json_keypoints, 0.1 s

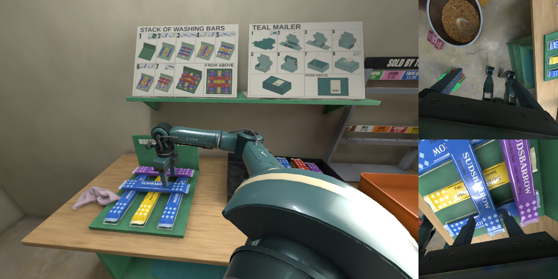R 482 -353 104, 2 0 -100, 38 -93 1, 59. L 423 228 361, 0 0 -100, 0 -100 0, 110. Base. Head -55 26. Camera 82 -75 506, 52 -74 -44, -82 -57 0
{"right": {"points": [479.3, -352.6, 223.6, 466.9, -316.3, 103.3, 496.4, -389.1, 104.0]}, "left": {"points": [423.0, 228.2, 480.8, 423.0, 163.1, 360.8, 422.9, 293.1, 360.7]}, "base": [0.0, 0.0, 0.000], "head": [-0.960, 0.455]}

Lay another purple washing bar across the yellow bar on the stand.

{"right": {"points": [441.3, -377.9, 223.7, 434.3, -339.6, 103.5, 450.0, -416.5, 103.8]}, "left": {"points": [423.1, 228.3, 480.7, 423.1, 163.3, 360.7, 423.1, 293.3, 360.7]}}
